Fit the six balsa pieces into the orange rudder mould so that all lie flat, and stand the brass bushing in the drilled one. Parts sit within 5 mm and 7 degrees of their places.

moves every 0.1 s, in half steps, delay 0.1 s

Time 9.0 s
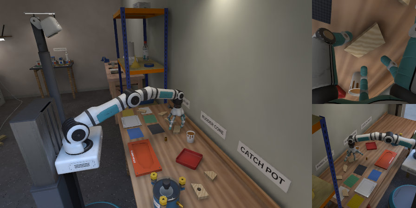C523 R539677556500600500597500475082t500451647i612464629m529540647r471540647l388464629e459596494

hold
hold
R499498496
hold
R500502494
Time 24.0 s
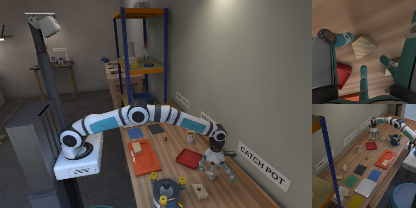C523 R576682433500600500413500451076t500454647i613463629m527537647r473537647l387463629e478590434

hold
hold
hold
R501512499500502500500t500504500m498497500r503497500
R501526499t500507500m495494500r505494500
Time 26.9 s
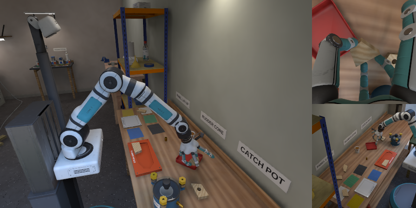C523 R550671444538593502462517409051t500466647i597468641m519527647r481527647l402468641e447549438

R418490531476440479500
R418490531472438487500m499495499r501495499
R416490532469436496500
R416492532467434500500
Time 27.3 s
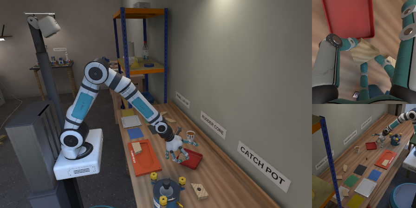C523 R533669451551586506507503400051t500466647i597468641m519527647r480527647l402468641e433540439

R416494535467434500500
R415496534469434501500
R415496534470432503500
R419498533473434511500
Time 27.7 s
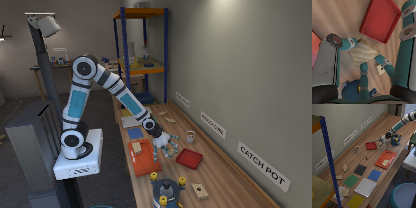C523 R516668458548587509552480417051t500466647i597468641m520527647r480527647l402468641e420536439

R425500533472438520500
R427502533473440530500
R429504532474440534500
R426506532478440536500
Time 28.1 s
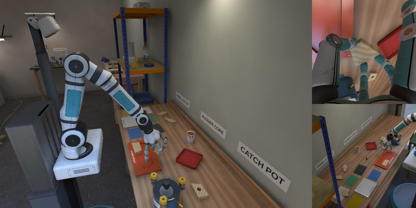C523 R498668465532594510586475455051t500466647i597468641m520527647r480527647l402468641e413534440

R422512533480440534500
R416520535484440528500
R416530535489444521500
R432536526495454512500
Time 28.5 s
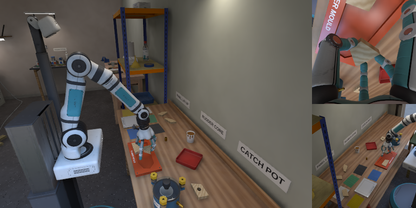C523 R481671472507600503600493501051t500466647i597469641m520527647r480527647l402468641e413534442

R455538516498466507500
R477530507500480503500
R493516501500492500500m500495499
hold
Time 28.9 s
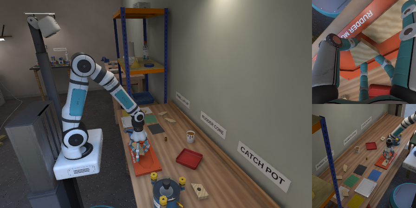C523 R470679477500600501596499527051t500466647i597469641m520527647r480527647l402468641e416535446

R499500499
hold
hold
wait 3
R500498494
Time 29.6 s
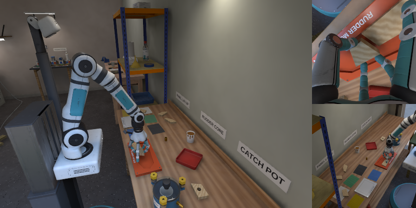C523 R470680477501600501596499528051t500466647i597469641m520527647r480527647l402468641e417535446

R500498494500498500500
hold
R499500499
hold
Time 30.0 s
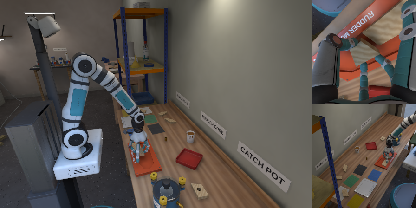C523 R470680476501600501596499528051t500466647i597469641m520527647r480527647l402468641e417535446

R499502499
R497508500501500499500
R497514500503500497500
R497518500
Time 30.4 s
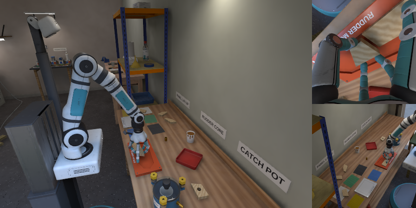C523 R470681477501600501596499528051t500466647i597469641m520527647r480527647l402468641e417536447

R499518499
R499518499
R497514497
R493506498t500507497r500495499
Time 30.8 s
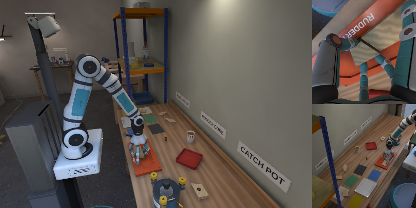C523 R470685477502600502596498528051t500466647i597469641m520527647r480527647l402468641e421537449

R493500498
hold
hold
R499500499t500505498m499497499r500496499
Rt500502500m500499500r500499500
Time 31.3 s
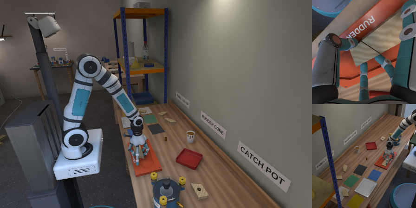C523 R469686477502600502596498528051t500466647i597469641m520527647r480527647l402468641e421537449

Rt500499500m501500500r500501500
Rm501500500
Rt500499500m501501500r499501500
R499496496t500499500m501501500
R502484493500502500500t500497500m502502500r497502500
R512470486500508500500t500494500i505498497m504505500r496505500l495498497
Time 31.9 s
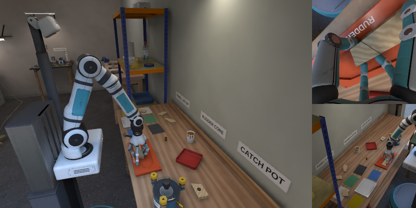C523 R469686477502600502596498528055t500465647i597469641m521529647r480529647l402468641e421537449

R539456465501526499500t500491499i510497493m505507499r494507499l490497493
R562450444502546496500t500489499i511496491m506509499r494509499l489496491
R574450433505560490500t500492500i509497492m505508500r495507500l491497492
R574452433509566483500i507498494r497505500l493498494
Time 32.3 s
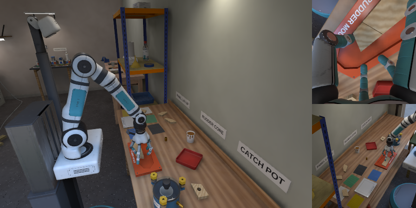C523 R477678471503600502599497510071t500456646i605466636m525535647r474535647l395466635e417535444

R569456436513568475500m502502500
R563462441514568471500i503499498
R557466446517564468500
R554470449519562467500
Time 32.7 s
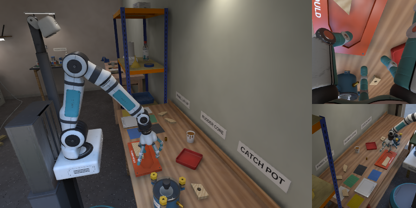C523 R493669457521598506590483461082t500451647i612464630m529539647r472540647l388464629e411533438

R554472449522562467500
R555474450523562469500
R557474446525562474500
R561474445529564482500
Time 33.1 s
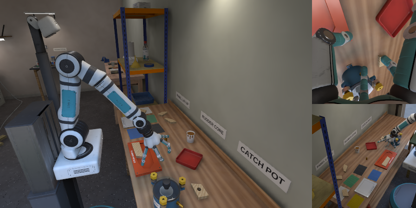C523 R505662447545589506558476422082t500451647i613464629m529539647r471540647l387464629e408533436

R564478442532564488500
R564482442532564490500
R565484441533564492500
R567486440534564496500
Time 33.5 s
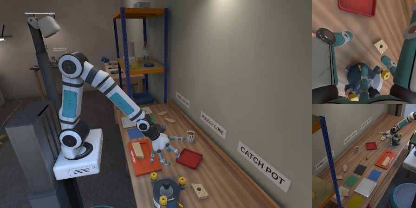C523 R519658436556583501513493401082t500451647i613464629m529539647r471540647l387464629e412534434

R567492440534564502500
R565496441532562509500
R562504444530558519500
R559510446527554527500
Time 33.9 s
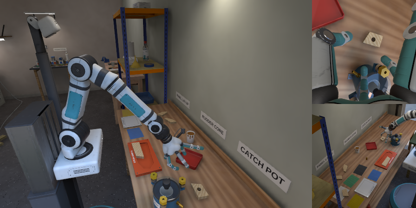C523 R534656424553585496466516407082t500451647i613464629m529539647r471540647l387464629e424537432

R555520453524550532500
R550528457521548535500
R544540463518548535500
R538550468515546535500
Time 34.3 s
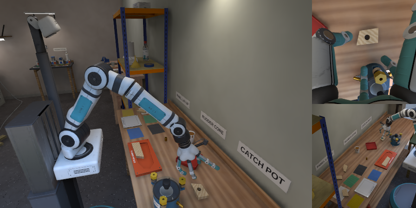C523 R546661414530595496430519431082t500451647i613464629m529539647r471540647l387464629e442546428

R530560476511544533500
R524566481508544527500
R513564488505538517500
R505554493504528510500
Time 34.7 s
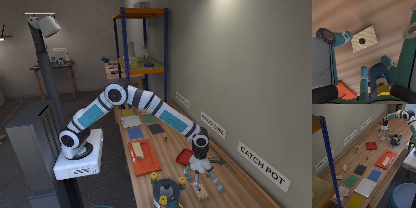C523 R552674408505600499409504460082t500451647i613464629m529539647r471540647l387464629e460562423

R500534497501516504500
R500516500500508500500
R499504501
hold
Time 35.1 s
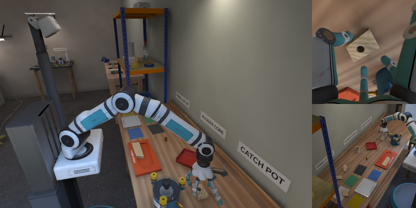C523 R553682407500600500404500473082t500451647i613464629m529539647r471540647l387464629e466569422

R499498499500500500500
hold
hold
hold
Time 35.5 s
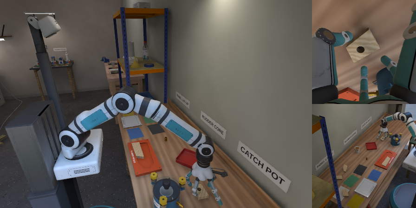C523 R553682407500600500403500474082t500451647i613464629m529539647r471540647l387464629e466569422

hold
R499496501
R497496503
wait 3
R499514499t500504500m498497500r502497500
